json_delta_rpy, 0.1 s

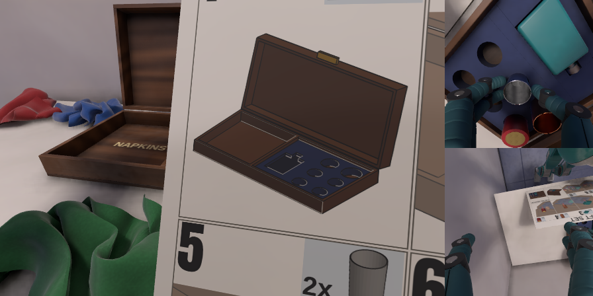R 310 -393 476, 0 0 -100, 0 100 0, 126, tips 0 -75 146, 12 74 147, -12 74 147. L 528 62 56, -1 0 -100, 61 79 0, 36, tips 0 27 145, 12 -27 146, -12 -27 146. Base. Head 17 29. Camera 195 27 205, 84 26 -48, 30 -96 0

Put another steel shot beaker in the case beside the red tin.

{"left": {"grip": 0.35}}
